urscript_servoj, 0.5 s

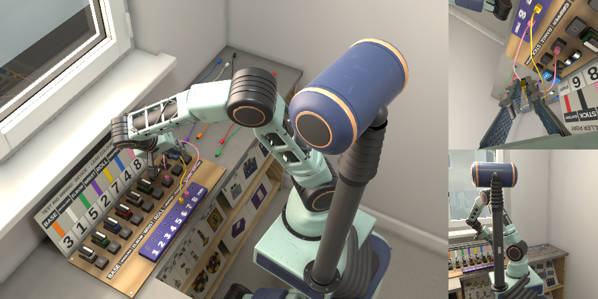R joints -52 25 -28 106 -24 71 75, 436 57 157, 1 -62 -79, 63 61 -48, 11. Torso joints 215. Base. Camera -216 727 1187, 40 -54 -74, -81 -59 0
servoj([-0.9144, 0.4354, -0.4933, 1.8486, -0.4241, 1.2311, 1.3177])
rq_move(235)
set_torso([0.215])
set_base([0.000, 0.000, 0.0000])

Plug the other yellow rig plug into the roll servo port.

servoj([-1.0710, 0.5359, -0.5699, 1.6725, -0.2314, 1.2674, 1.9223])
rq_move(255)
